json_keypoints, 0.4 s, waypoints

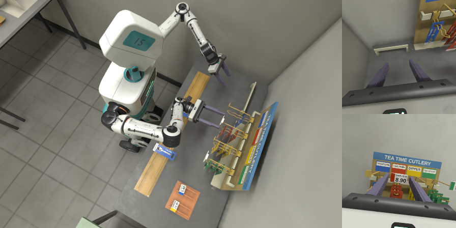R 574 -18 293, 98 -13 17, -13 -99 0, 74. L 555 302 217, 70 -8 -71, -11 -99 0, 73. Base. Camera 385 -461 1311, -7 35 -93, 94 34 5
{"right": {"points": [456.4, -2.2, 272.2, 579.8, 28.9, 292.5, 567.6, -63.9, 292.8]}, "left": {"points": [470.8, 311.6, 301.4, 549.8, 255.9, 216.3, 560.5, 348.6, 216.8]}, "base": [0.0, 0.0, 0.000]}

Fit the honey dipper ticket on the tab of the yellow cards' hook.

{"right": {"points": [456.1, -1.2, 273.0, 579.6, 29.2, 292.8, 567.0, -63.5, 293.2]}, "left": {"points": [464.4, 297.7, 296.9, 538.2, 245.5, 206.7, 548.2, 332.3, 207.0]}}
